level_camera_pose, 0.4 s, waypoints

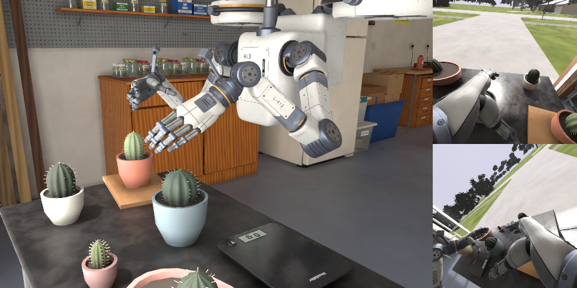R -176 150 1085, 60 23 -77, -79 1 -62, 96, tips 15 -12 123, 21 106 124, 4 106 125, -13 107 122, -28 104 102. L -102 213 835, -53 78 33, 52 0 85, 96, tips 15 37 106, 21 -130 107, 4 -130 108, -13 -130 105, -30 -124 84. Camera 420, 0 26 96, 100 -1 0
R456538521560523423421501438096t500500500i500500500m500500500r500500500l500500500 L474553459447578533552500585096t500500500i500500500m500500500r500500500l500500500

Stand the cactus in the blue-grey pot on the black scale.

L489557440442578524537499593096i500501500r500501501l500499498
